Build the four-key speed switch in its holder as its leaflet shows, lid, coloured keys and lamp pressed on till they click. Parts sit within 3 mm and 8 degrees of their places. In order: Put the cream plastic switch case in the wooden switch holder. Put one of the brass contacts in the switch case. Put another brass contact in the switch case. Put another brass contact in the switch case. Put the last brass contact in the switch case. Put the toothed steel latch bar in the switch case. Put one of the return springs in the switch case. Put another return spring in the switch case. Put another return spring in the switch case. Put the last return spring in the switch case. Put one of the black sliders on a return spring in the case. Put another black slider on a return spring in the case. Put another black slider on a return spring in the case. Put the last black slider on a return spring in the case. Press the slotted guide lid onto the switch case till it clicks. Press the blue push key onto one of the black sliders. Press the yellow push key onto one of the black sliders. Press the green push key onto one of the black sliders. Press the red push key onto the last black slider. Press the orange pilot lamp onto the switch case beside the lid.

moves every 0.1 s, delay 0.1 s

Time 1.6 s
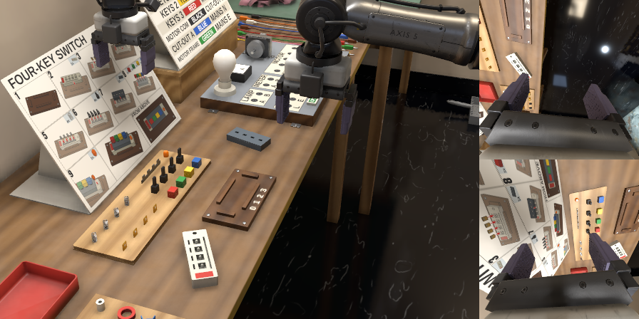C532 R441624544500600500594500465094e437570625 L529618471500600500594500465094e610579463

hold
R500497500 L500497500
R500491500e500491500 L500491500e500491500
R500483500e500482500 L500483500e500482500
R500477500e500477500 L499476500e500477500
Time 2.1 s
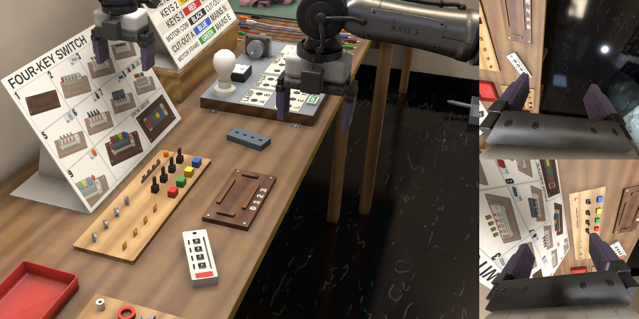C532 R441622544500600500594500465094e437569625 L529615471500600500594500465094e610577463

R500473500e500478500 L500473500e499476499
R500476500e500480500 L500476500e500478500
R500479500e500479500 L500479500e500479500
R500480500e500479500 L500481500e500480500
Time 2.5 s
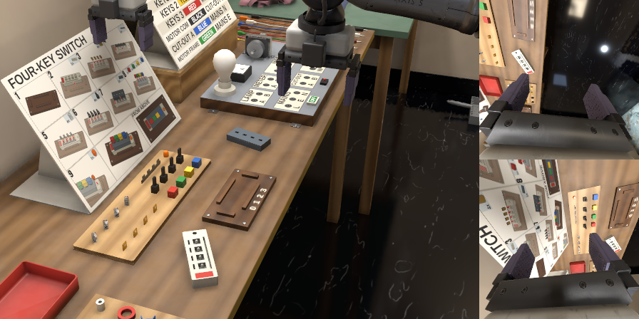C532 R441610544500600500594500465094e437557625 L529603471500600500594500465094e610565463

R500481500e500480500 L500482500e500481500
R500487500e500481499 L500487500e500483501
hold
hold
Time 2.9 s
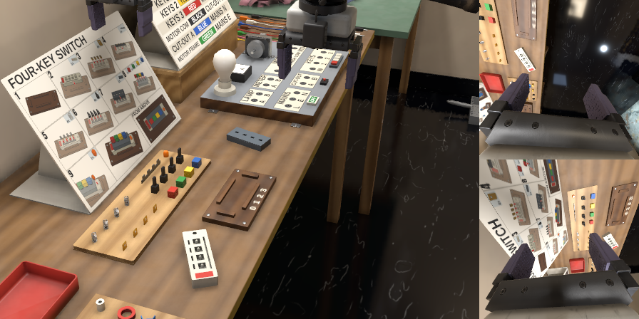C532 R441604544500600500594500465094e437551625 L529598471500600500594500465094e610559463

hold
hold
hold
B502500500
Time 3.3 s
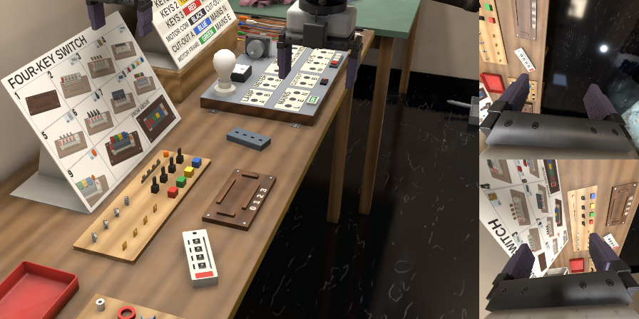C532 R441604544500600500594500465094e437550625 L529598471500600500594500465094e610559463

B513500500
B528500500
B541500500
B544500500
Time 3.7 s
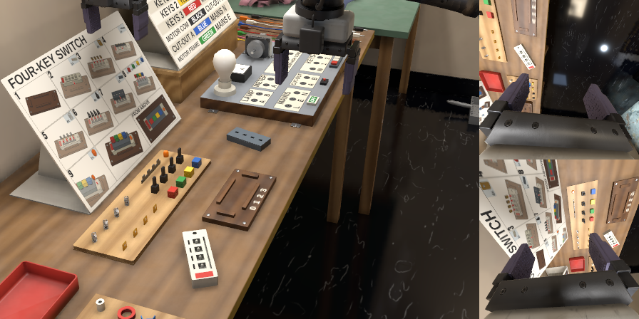C532 R438605537500600500594500465094e435550620 L526598464500600500594500465094e608559458

B536500499
B520500499
L501501503
hold
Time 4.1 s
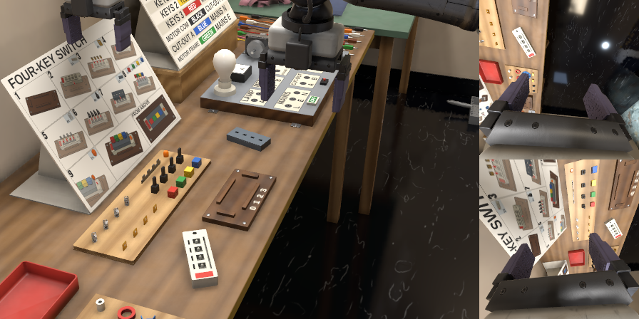C532 R433604524500600500594500465094e430550606 L521598451500600500594500465094e602559444

hold
hold
hold
hold
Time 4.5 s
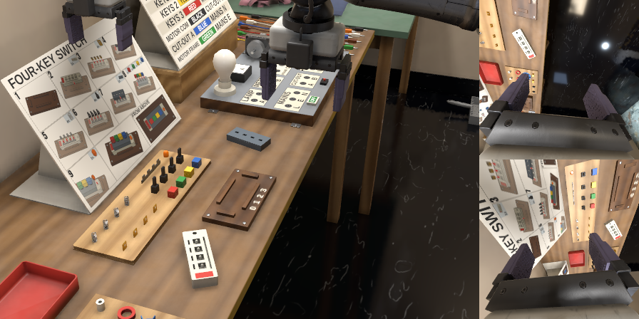C532 R434604525500600500594500465094e430550607 L522598452500600500594500465094e603559444

R504503494500499500466
R508506488500497500500
R510508485500496500500e494501483
R512509483500496500500e500522484
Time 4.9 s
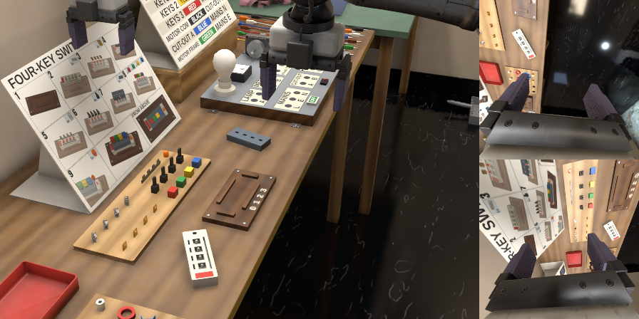C532 R436607521500600500595500468080e428548602 L521598452500600500594500465094e603559444

R514510482500496500500e504533483
R515511479500495500500
R520515472500493500500
R525519465500492500500
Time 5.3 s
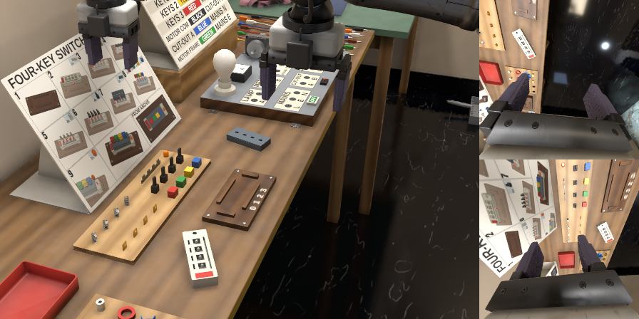C532 R442611514500600500597500474060e429560596 L522598452500600500594500465094e603559444

R527520462500491500500
R526519463500491500500
R525519464499491500500
R526519464499491500500
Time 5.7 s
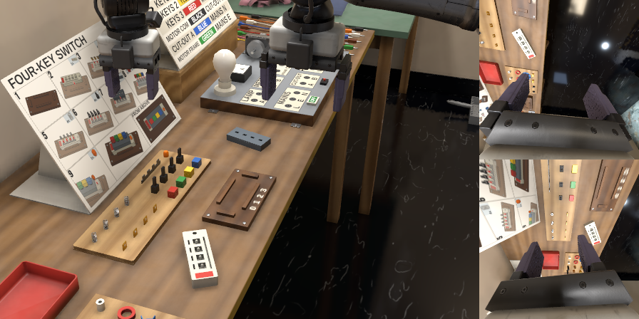C532 R453619498500600500599500487060e435578579 L522598452500600500594500465094e603559444

R526519464500491500500
R526519464500492500500
R525519464500492500500
R525519464500492500500
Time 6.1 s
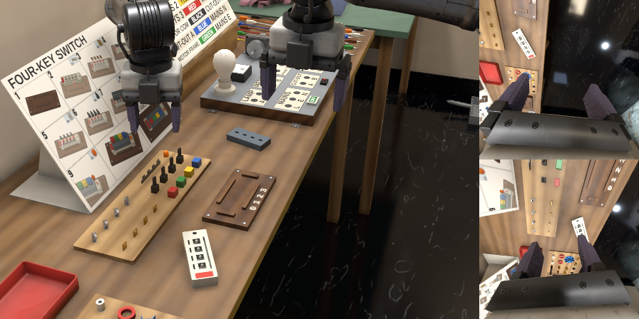C532 R465629480500600501600500502060e445590559 L522598452500600500594500465094e603559444

R525519464499491500500
R525519465499491500500
R524520467500492500500
R521524471500493500500
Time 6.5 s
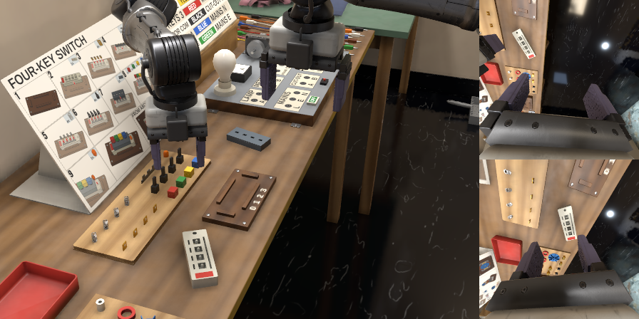C532 R476637465500600501599500514060e455595544 L522598452500600500594500465094e603559444

R516530478499495500500
R510536487499497500500
R504541494e519512496
R501542498e518513499
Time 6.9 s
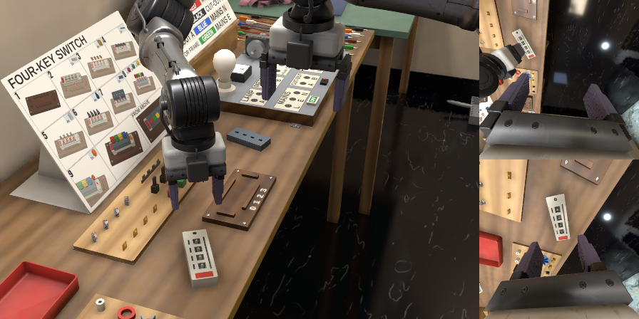C532 R481649458500600500598500520060e461597538 L522598452500600500594500465094e603559444

R501539501500500500500
R500533502
R499525501
R499518500
